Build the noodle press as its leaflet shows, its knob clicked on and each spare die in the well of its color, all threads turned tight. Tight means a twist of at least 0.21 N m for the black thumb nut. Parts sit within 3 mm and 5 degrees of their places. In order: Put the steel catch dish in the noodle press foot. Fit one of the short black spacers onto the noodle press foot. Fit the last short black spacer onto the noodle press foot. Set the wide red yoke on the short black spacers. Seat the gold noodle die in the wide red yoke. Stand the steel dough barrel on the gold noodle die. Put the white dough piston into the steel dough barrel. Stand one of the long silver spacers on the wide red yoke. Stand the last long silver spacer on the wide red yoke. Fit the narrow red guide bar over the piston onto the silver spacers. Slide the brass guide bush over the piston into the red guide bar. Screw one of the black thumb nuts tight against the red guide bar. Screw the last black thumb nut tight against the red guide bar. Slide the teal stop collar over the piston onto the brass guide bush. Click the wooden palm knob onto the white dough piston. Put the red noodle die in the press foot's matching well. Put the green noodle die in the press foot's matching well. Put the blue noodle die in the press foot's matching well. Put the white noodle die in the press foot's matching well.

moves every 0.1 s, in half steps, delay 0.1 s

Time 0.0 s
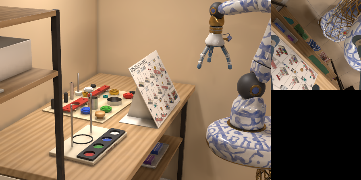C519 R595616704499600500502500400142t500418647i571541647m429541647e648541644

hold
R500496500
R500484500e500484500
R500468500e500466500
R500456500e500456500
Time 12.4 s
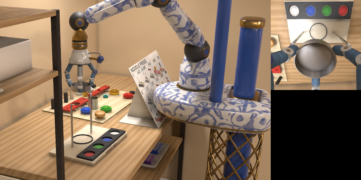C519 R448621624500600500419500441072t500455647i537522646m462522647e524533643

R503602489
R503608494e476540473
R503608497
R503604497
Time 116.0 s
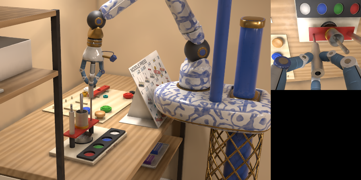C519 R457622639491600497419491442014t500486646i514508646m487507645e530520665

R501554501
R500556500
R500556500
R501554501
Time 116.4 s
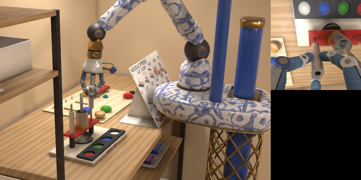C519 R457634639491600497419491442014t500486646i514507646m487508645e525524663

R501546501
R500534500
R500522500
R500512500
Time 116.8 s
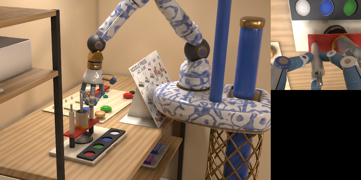C519 R457645639491600497419491442014t500486646i514508646m487508645e520528662

R501506501
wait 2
Rt500507497i489494494m509496496
Rt500499500i499500500m501500500
Ri501500500m499500500
Rt500498500i501501500m499501500
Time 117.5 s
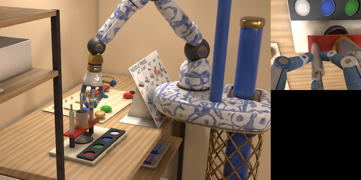C519 R457646639491600497419491442018t500484646i516509647m486509646e519529662

Rt500498500i501501500m498501500
Rt500498500i502501500m498501500
Rt500493500i505503500m494503500
hold
hold
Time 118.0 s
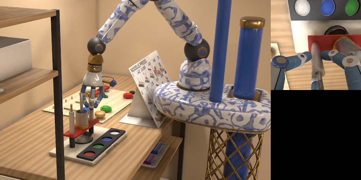C519 R457646639491600497419491442023t500482646i518510647m484510646e519529662

Rt500497501
R500490500m499501501
R500474500
R500456500
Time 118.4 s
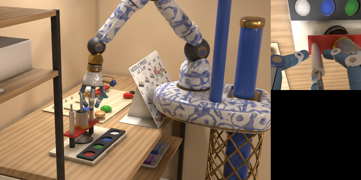C519 R457646639491600497419491442032t500476647i521512647m480512646e519528662

R500438500
R500428500e534476505
R499424501e534478505
R497430514501502499500
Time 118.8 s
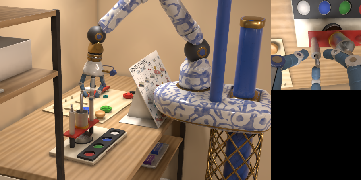C519 R457633639491600497419490442033t500475647i522512647m479513647e525523663

R496440535500508497500
R497456561499514499500t500495500i504503500m495502500
R494474584499520499500t500490500i509506500m491505500
R492492598499522496500t500485500i513508500m487507500
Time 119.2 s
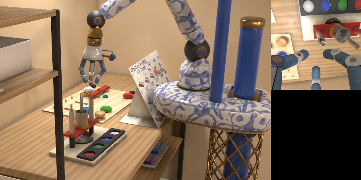C519 R457620647491600497416491447034t500475647i522512647m479513647e531519668

R490504602499522496500i510506500
R493512602500522497500
R494518601500524497500
R493522602500524497500
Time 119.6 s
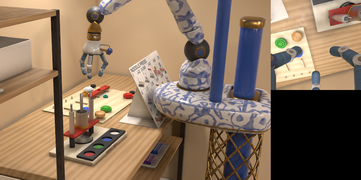C519 R455620669493600497408492462062t500460647i534519647m467519647e531519674

R493524602501522499500
R494526601501522499500
R494526601500522497500
R493528599500522497500
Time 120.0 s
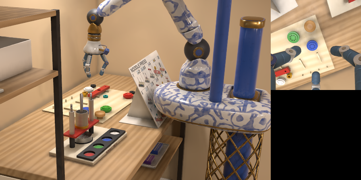C519 R454625692494600498402494479064t500460647i534520647m466520647e526521681

R494530598501524499500
R494530598501522499500
R496530599501522499500
R497532598501522499500
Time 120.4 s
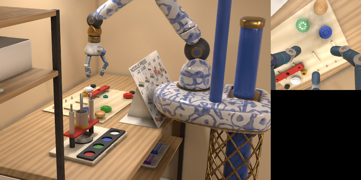C519 R453632714496600498400496496064t500460647i534520647m466520647e519527689

R497534598501522499500e467536537
R497536598501522499500
R497538595500522500500
R499540593500522500500
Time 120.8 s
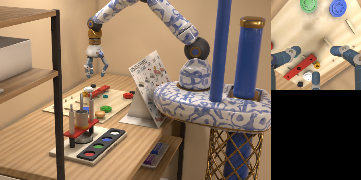C519 R452639736498600499401498513064t500460647i534520647m466520647e512535698

R500544595501522499500
R501548590501520499500
R503552589503520500500
R504554582503518500500
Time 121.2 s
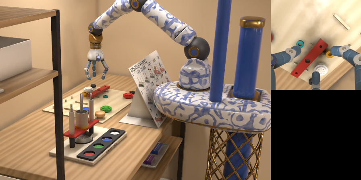C519 R452651759499600499405500531064t500460647i534520647m466520647e505551713

R504556571501516499500
R502552552500512500500
R500542531501508501500
R502528516
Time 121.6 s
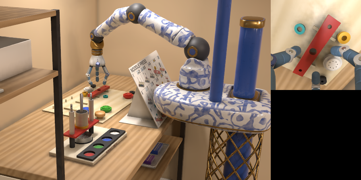C519 R453661772501600499409501541064t500460647i534520647m466520647e504562721

hold
hold
hold
hold
